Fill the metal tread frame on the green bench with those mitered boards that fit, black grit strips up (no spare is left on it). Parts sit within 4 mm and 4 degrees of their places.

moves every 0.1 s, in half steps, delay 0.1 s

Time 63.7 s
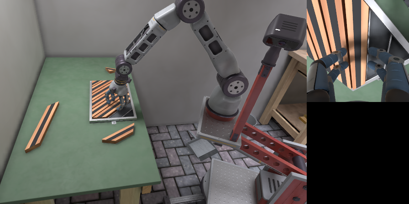C536 R468679486486599510583517447051t518466646i518533646m482533646r482467646e540546482

R519458433496510496500t500499500i500502500m500502500r500498500
R521474414495512494500t500499500i500502500m500502500r500498500
R523490405495516491500
R522496403493516490500
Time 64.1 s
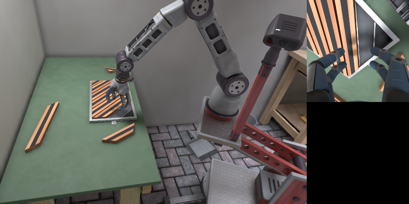C536 R472671474488599508580514442058t518463646i518537646m482537646r482463646e546542477

R523500402492516491500
R524500403492516491500
R526504405490516490500
R523512407489514491500
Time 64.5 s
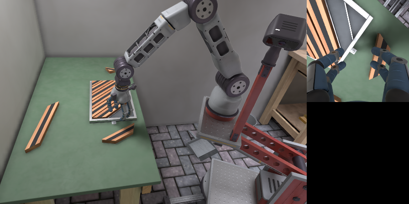C536 R477671455495600505574507433061t518462646i518538646m482538646r482462646e547542468

R520522421492512494500
R515530440496508496500
R508532465499504499500
R503526486
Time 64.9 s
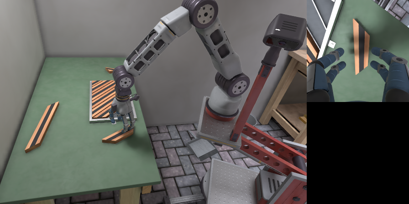C536 R481674440500600501568501427061t518462646i518538646m482538646r482462646e545545461

R501514499
hold
hold
hold
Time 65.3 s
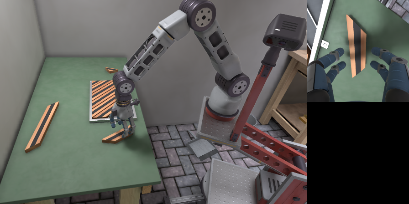C536 R482678437500600501568500426061t518462646i518538646m482538646r482462646e544547460

R500512500
R500526500t500501500i500498500m500499500r500501500
R500532500t500504500i500495500m500495500r500505500
R500528500t500501500i500499500m500499500r500501500
R499520501t500504500i500497500m500496500r500504500
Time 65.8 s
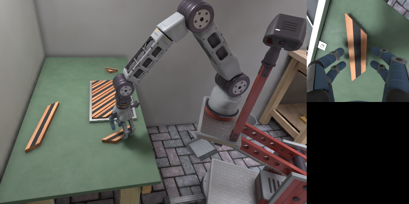C536 R482681437500600501568500426060t518462646i518538646m482538646r482462646e542549459

R500514500t500505500i500495500m500495500r500505500
R500506500
Rt500505500i500495500m500495500r500505500
Rt500505500i500495500m500495500r500505500
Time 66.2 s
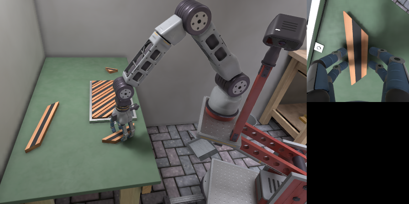C536 R482685437500600501568500426049t518468646i518532646m482532646r482468646e540550458

Ri500495500
Rt500499500i500495500m500495500r500505500
Rt500505498i500492498m500492498r500508498
Rt500515496i500480494m500480494r500520494
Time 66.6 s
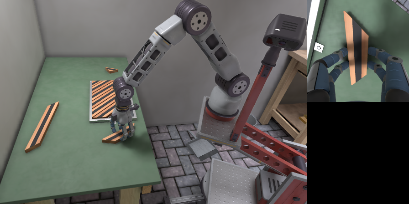C536 R482685437500600500568500426043t518471647i518529647m482529647r482471647e540550458

R500496500t500524492i500470488m500469488r500532488
R500486500t500524492i500468488m500468488r500533487
R500468503
R500448506t500522492i500468487
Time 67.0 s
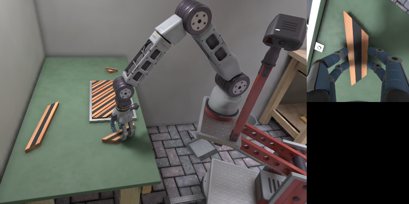C536 R482684437500600500568500426039t518473646i518528646m482528646r482473646e541550459

R498436521501498501500
R497436549504494502500
R496452575508488503500
R496472592510484507500
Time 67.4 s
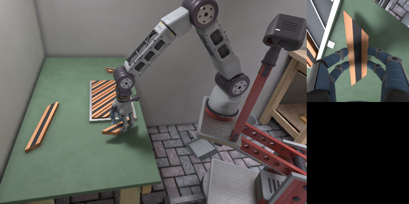C536 R481673442499600501569502428039t518473646i518528646m482528646r482473646e546544463

R495488597511480509500
R498496600510480510500
R498502598510480510500
R497510599510482510500
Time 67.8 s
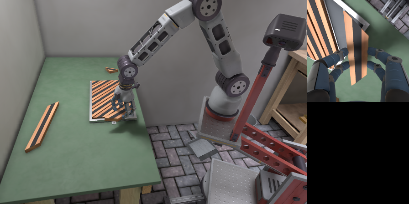C536 R480669458494600507576509436039t519473646i518528646m482528646r482473646e550540471

R496522586507486507500
R498534565504490507500
R500538538503494506500
R499532517
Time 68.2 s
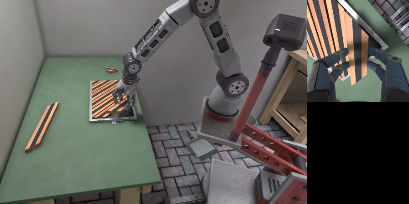C536 R479673478487599510582517446039t519473646i518528646m482528646r482473646e550539478

R500518503499500501500
R499506499
hold
R500500500
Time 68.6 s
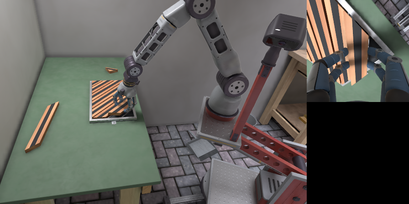C536 R479677480485598510583518447039t519473646i518528646m482528646r482473646e547541479

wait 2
R500504500
R500508500501500499500
R500510500
R499510499
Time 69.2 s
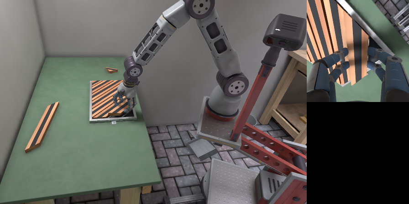C536 R479678480485598510583518447039t519473646i518528646m482528646r482473646e547541479

R500510500
R500510500
R500510500
R500510500
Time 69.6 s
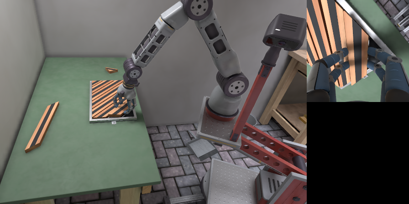C536 R479680480485598510583518447039t519473646i518528646m482528646r482473646e545542478

R500510500
R500510500
hold
hold
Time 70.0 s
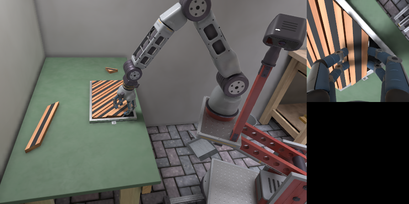C536 R479682480485598510583518447039t519473646i518528646m482528646r482473646e544544478

hold
Rt500511497i500483495m500483495r500517495
R499500499t500499500i500499500m500499500r500501500
R499498499499502499500i500501500m500501500r500499500
hold
R499496501t500500499r500499500
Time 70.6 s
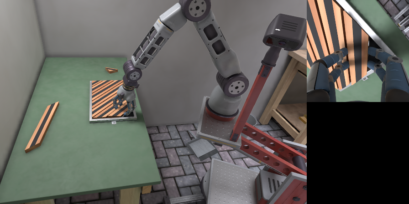C536 R479682480486598510583518447042t519471646i518529646m482530646r482472646e544544478

R500494500t500499500i500500499m500500499r500499500
R500484500t500495500i500504500m500504500r500494500
R498470504t500490501i500509500m500509500r500490500
R492454524500504500500t500492500
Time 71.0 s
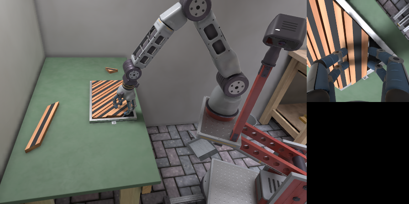C536 R479681480486598510582517446044t519470646i518530646m482530646r482470646e544543478

R486446549500508500500t500502500i500498500m500498500r500502500
R478460579500516497500t500505500i500495500m500495500r500505500
R473478597499522496500i500495500m500495500r500505500
R471494604497526497500t500501500i500499500m500499500r500501500
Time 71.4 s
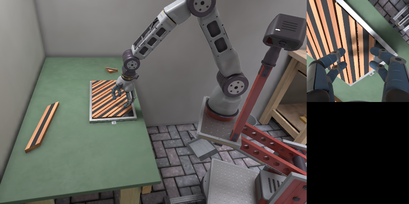C536 R476672488487599511580517442052t519466646i518534646m482534646r482466646e549540483

R470496602497528497500t500506499i500492499m500492499r500508499
R470500599497530497500t500501500i500499500m500499500r500501500
R471502598496530496500t500502500i500496500m500497500r500504500
R474500595496532498500i500501501m500501501r500499501
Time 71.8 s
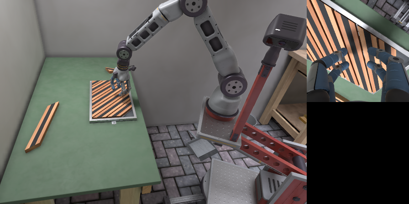C536 R470671509492599510567513427043t519470646i518529646m482529646r482471646e544544493

R473500597496534498500
R474498593496534498500
R473500591497534497500
R472500590496532498500
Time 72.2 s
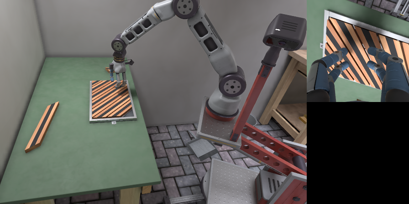C536 R465671528496600508549509413044t519470646i518530647m482530647r482470647e539549503

R472502590496532498500
R472502592496532498500
R473502594497532500500
R474502595496532501500
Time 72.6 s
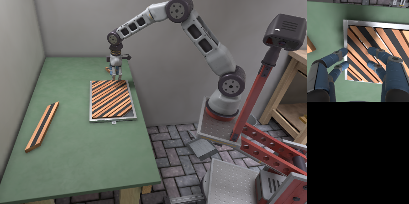C536 R459671546499600506529506404044t519470646i518530647m482530647r482470647e535558513

R474500595494532500500
R473500600496532498500
R471500601496530498500
R470504602497528500500
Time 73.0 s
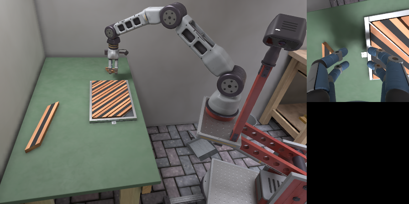C536 R453671565501600503506502400044t519470646i518530647m482530647r482470647e530569524

R468510601497526500500
R475520587499520501500
R481530567499514501500
R489530538500508503500
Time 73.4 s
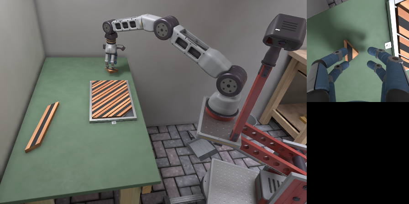C536 R448673584501600500489500401044t519470646i518530647m482530647r482470647e526589536

R494528517
R498512504
R499508501500500500500
hold
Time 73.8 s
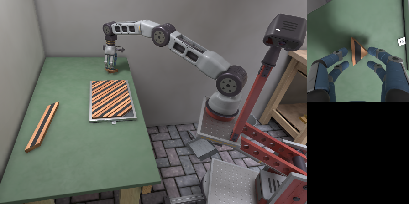C536 R446678589500600500485500401044t519470646i518530647m482530647r482470647e524598539

hold
hold
R500512500
R500524500i500498500m500498500r500502500
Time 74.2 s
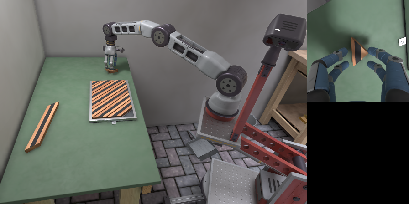C536 R446678589500600500485500401044t519470646i518530647m482530647r482470647e524598539

R500532500t500501500i500496499m500496499r500504499
R500528500t500506499i500490498m500490498r500510498
R500520500t500502501i500497500m500497500r500503500
R500514500t500503501i500496501m500496501r500504501
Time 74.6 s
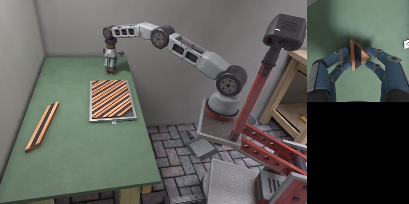C536 R446684589500600499485500401035t519473646i518524646m482524646r482476646e524600540

Rt500503501i500497501m500497501r500503501
Rt500505500i500495500m500496500r500505500
Rt500505500i500494500m500495500r500506500
Rt500502499i500497499m500497499r500503499
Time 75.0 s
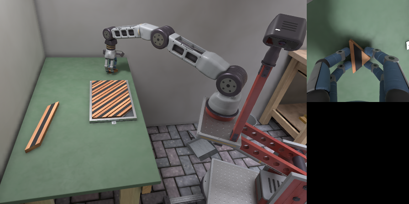C536 R446685589500600500485500401029t519477647i518522647m482522647r482478647e524601540

Rt500510497i500485495m500485495r500515495
Rt500518493i500473488m500473488r500527488
Rt500523490i500467484m500468484r500533484
R500494500m500469485
R500486500i500469485
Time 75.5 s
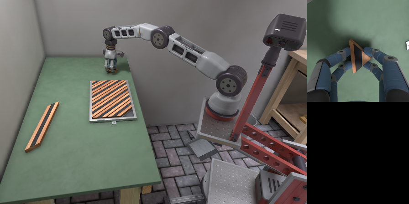C536 R446685589500600500485500401025t519479646i518520646m482519646r482480646e524601540

R500466497
R502444493500498500500
R508430473500494500500
R519438444501488499500
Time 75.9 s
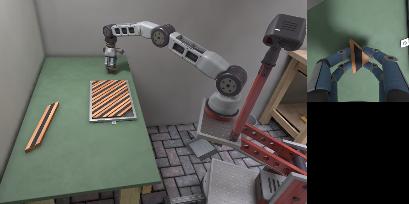C536 R446679589500600500485500401024t519479646i518520646m482519646r482480646e524597539

R530452415503482500500
R536474401504478502500
R539488395504476502500
R539498395504474499500
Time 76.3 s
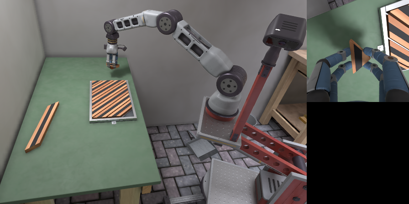C536 R451669574500600501496501400024t519479646i518520646m482519646r482480646e529575530

R537498396504472499500
R536500398504470502500
R536498398504468502500
R536500401506468500500
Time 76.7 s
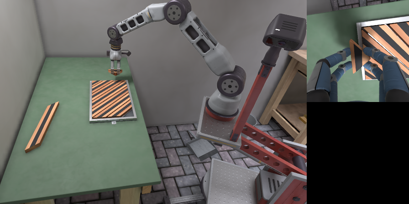C536 R459669554498600505515505401024t519479646i518520646m482519646r482480646e535559517

R534500402506468500500
R534500402504468502500
R534500402504468502500
R534500402504468502500
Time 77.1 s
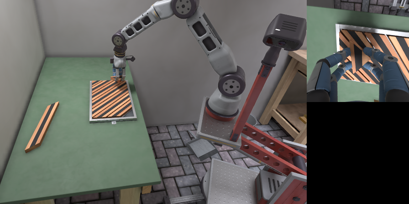C536 R465669537496600508534509407024t519479646i518520646m482519646r482480646e541549506

R534500402504468502500
R534500402504468502500
R536500401504470502500
R537500402504470504500
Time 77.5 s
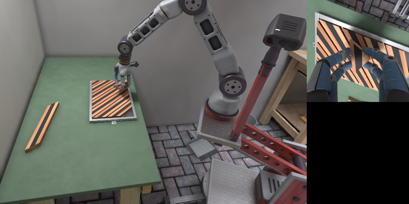C536 R473669515492599510556513418024t519479646i518520646m482519646r482480646e547542496

R537500399503470503500
R536500398501472501500
R536504395501474501500
R537510396501476501500
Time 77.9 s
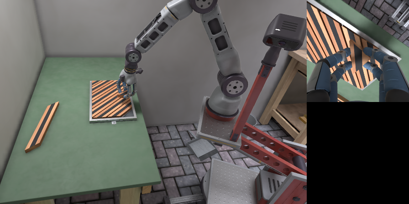C536 R481669495488599511572516432024t519479646i518520646m482519646r482480646e553537486

R533520409501482501500
R525532430500486500500
R517538457
R508532479499496499500
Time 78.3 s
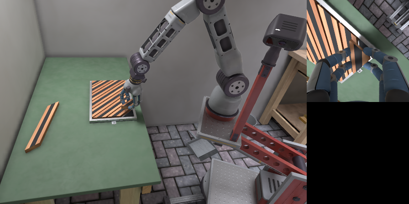C536 R487672477486598510580518443024t519479646i518520646m482519646r482480646e555536477

R500520494
hold
R500502500
hold
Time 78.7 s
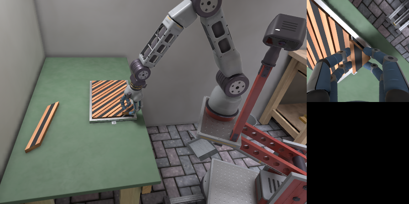C536 R488677474486599510581517444024t519479646i518520646m482519646r482480646e552538476

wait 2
R499504501501498499500
R500510503
R499514501501498499500
R500512500
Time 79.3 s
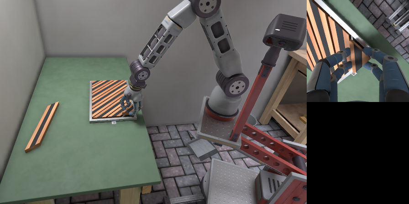C536 R488678474487599510582517445024t519479646i518520646m482519646r482480646e551539475

R500512500
R500512500
R500512500
R500512500
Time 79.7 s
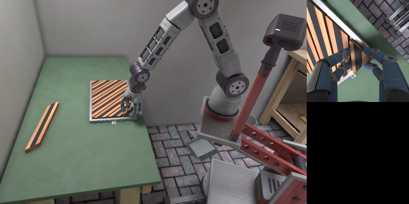C536 R488681474487599510582517445024t519479646i518520646m482519646r482480646e549540475

hold
hold
R500500500
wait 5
Rt500514495i500479491m500480492r500522491
Rt500503499i500495499m500495499r500505499
Rt500499500i500501500m500501500r500499500
hold
Rt500500499
R497502500i500501500m500501500r500499500
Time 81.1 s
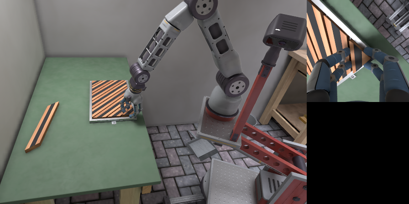C536 R488682474487599510582517445028t519477646i518521646m482521646r482478646e548540475

Rt500498500i500502500m500502500r500498500
Rt500494500i500508500m500507500r500492500
R500500500t500491501i500512500m500511500r500487500
R500498500i500513500m500513500r500486500
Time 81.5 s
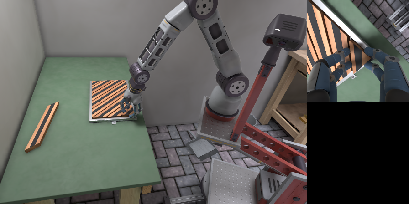C536 R488682474487599510582517445032t519475646i518523646m482523646r482478646e548541475

R500494500t500497501i500511501m500512501r500494501
R500484500i500508500r500500501
R500468500i500502501m500503501
R500446500i500497500m500497500r500502500
